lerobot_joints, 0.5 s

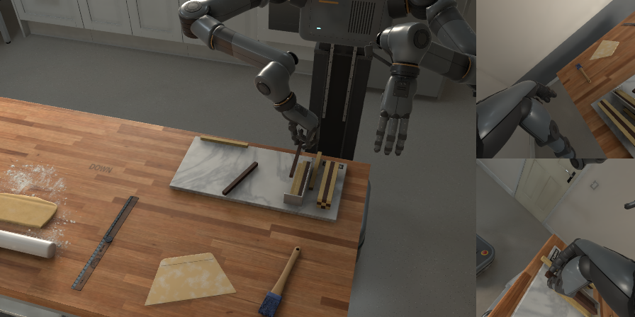R joints 59 62 -62 118 92 -57 -29, 496 -54 999, 7 -5 -100, -2 100 -6, 6, tips 17 34 123, 24 57 125, 6 57 125, -13 42 59. L joints 52 49 -31 115 47 -98 53, 605 155 1171, 0 0 -100, -100 0 0, 96, tips 17 13 122, 29 -106 123, 6 -107 125, -18 -107 121. Torso joints 718. Base. Camera 1592 79 1979, -69 -20 -69, -27 96 -2
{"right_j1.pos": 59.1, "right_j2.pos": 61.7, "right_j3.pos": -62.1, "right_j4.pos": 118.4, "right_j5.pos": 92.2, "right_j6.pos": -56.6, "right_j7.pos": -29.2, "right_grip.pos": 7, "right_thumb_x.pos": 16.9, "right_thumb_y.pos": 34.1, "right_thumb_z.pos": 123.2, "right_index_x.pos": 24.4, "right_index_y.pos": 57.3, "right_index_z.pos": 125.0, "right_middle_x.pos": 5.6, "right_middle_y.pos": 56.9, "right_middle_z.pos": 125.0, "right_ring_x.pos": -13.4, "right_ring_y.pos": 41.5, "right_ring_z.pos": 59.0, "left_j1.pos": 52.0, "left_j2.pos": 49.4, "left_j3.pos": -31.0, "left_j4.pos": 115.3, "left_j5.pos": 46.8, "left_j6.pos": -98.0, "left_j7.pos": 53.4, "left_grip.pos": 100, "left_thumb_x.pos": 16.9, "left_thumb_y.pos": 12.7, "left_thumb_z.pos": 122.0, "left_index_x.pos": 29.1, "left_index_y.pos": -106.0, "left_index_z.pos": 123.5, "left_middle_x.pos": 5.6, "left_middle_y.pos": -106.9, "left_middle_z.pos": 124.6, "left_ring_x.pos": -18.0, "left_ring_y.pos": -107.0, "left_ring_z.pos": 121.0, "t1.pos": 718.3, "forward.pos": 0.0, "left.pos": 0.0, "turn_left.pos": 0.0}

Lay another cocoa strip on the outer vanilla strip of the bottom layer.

{"right_j1.pos": 57.6, "right_j2.pos": 58.8, "right_j3.pos": -63.5, "right_j4.pos": 114.7, "right_j5.pos": 92.5, "right_j6.pos": -56.3, "right_j7.pos": -32.9, "right_grip.pos": 0, "right_thumb_x.pos": 17.6, "right_thumb_y.pos": 39.6, "right_thumb_z.pos": 121.7, "right_index_x.pos": 24.5, "right_index_y.pos": 54.9, "right_index_z.pos": 124.2, "right_middle_x.pos": 5.6, "right_middle_y.pos": 53.9, "right_middle_z.pos": 123.7, "right_ring_x.pos": -13.3, "right_ring_y.pos": 41.6, "right_ring_z.pos": 58.9, "left_j1.pos": 52.0, "left_j2.pos": 49.5, "left_j3.pos": -31.0, "left_j4.pos": 115.4, "left_j5.pos": 46.8, "left_j6.pos": -98.0, "left_j7.pos": 53.4, "left_grip.pos": 100, "left_thumb_x.pos": 16.9, "left_thumb_y.pos": 12.7, "left_thumb_z.pos": 122.0, "left_index_x.pos": 29.1, "left_index_y.pos": -106.0, "left_index_z.pos": 123.5, "left_middle_x.pos": 5.6, "left_middle_y.pos": -106.9, "left_middle_z.pos": 124.6, "left_ring_x.pos": -18.0, "left_ring_y.pos": -107.0, "left_ring_z.pos": 121.0, "t1.pos": 718.4, "forward.pos": 0.0, "left.pos": 0.0, "turn_left.pos": 0.0}
